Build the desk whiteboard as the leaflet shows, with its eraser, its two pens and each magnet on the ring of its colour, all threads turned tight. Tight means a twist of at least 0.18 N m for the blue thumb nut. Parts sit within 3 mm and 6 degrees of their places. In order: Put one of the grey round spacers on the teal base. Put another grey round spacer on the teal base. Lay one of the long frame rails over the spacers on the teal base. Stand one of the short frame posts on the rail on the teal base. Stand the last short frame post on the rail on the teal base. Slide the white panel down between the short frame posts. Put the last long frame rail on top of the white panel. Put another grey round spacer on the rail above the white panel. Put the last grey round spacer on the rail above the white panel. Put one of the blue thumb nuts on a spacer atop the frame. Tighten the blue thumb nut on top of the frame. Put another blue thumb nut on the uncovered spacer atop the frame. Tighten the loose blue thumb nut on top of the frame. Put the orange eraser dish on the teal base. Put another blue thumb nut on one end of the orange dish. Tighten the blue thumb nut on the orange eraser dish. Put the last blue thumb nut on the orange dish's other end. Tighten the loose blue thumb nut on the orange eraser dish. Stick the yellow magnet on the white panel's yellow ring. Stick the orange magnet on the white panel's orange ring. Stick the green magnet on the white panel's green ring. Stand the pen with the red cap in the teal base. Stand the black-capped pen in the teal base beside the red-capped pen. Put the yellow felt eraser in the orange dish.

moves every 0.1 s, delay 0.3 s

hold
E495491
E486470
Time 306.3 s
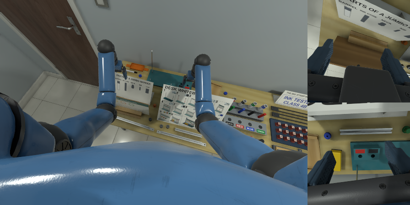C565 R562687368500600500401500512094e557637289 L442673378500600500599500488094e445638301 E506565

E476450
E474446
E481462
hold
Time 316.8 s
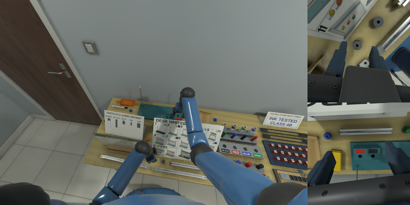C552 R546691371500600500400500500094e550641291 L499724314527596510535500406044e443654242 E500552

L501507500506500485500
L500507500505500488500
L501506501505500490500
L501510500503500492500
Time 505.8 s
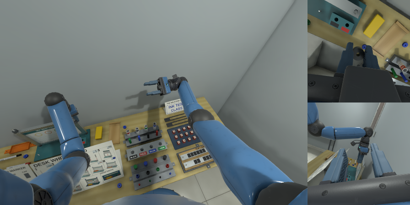C552 R489625373410481461476448582045e547615319 L376677357491599509582502557023e420641285 E500552

L500497501
hold
hold
hold
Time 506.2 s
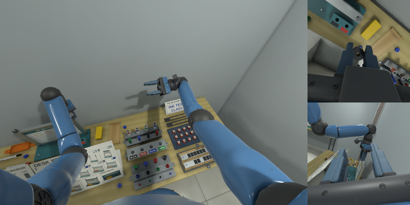C552 R489625373410481461475448582045e547615319 L374672359491599510576500565023e419638288 E500552

hold
L499500499
hold
hold
hold
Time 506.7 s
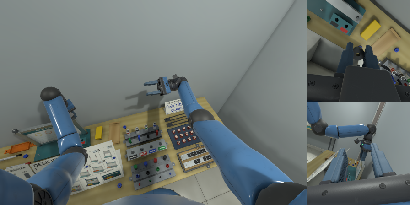C552 R489625373410481461475448582045e547615319 L374672359491599510576500565023e419639288 E500552

L494500505502502502500
L488502510505505504500
L484502513507506505500
L483503514508507506500
L485502513508507506500
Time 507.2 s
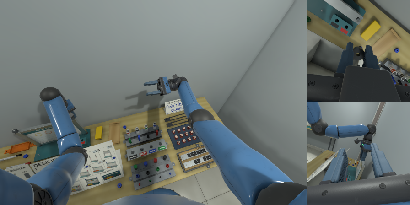C552 R489625373410481461475448582045e547615319 L373672360490599511577500564023e418638288 E500552

L488504511507506505500
L491507508505504503500
L494510505503502502500
L497511502
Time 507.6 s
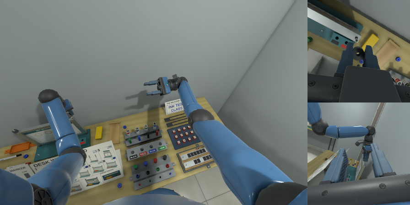C552 R489625373410481461475448582045e547615319 L366673366484596523583500556023e417638288 E500552

L499510500
L500506500
hold
hold
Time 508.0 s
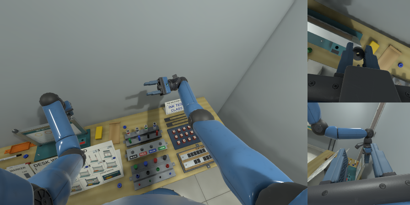C552 R489625373410481461475448582045e547615319 L363677369482594528585500553023e417639287 E500552

hold
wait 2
L501501499501500501500
L501502499502500502500
L501504499501500503500
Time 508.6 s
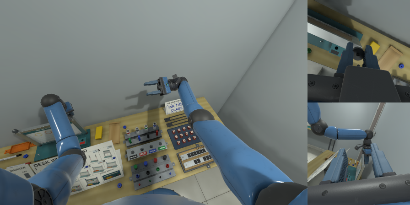C552 R489625373410481461475448582045e547615319 L363679369482594528585500553023e417639286 E500552

L501504499501500503500
L501504499
L502505499
L502506499
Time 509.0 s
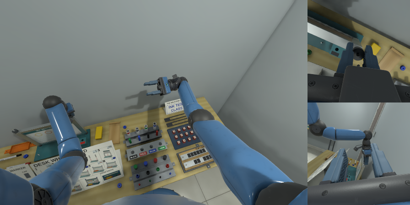C552 R489625373410481461475448582045e547615319 L364680368479593530585502553023e419640285 E500552

L502506499
L501506500
L501504500499500498500
L501502500499500497500
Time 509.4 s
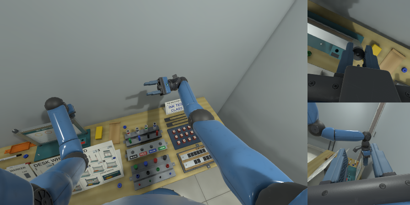C552 R489625373410481461475448582045e548615319 L364682368478592531585503553023e420641284 E500552

L500502500499501497500
L500503500498501498500
L500501500499500499500
hold
